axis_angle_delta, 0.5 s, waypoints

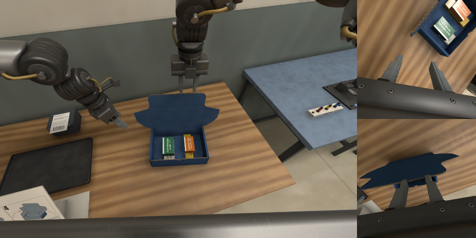R 532 -46 324, 0 0 -100, 3 -100 0, 36. L 476 211 221, 12 -28 -95, -85 -53 5, 56. Base. Head -2 53. Camera 123 -1 694, 60 -2 -80, -3 -100 0

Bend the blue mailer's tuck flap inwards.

right position: 0.0 0.0 0.0
left position: 4.6 -2.7 2.2; rotation: 0.00 -0.10 -1.00 29.2
base: 0.0 0.0 0.0
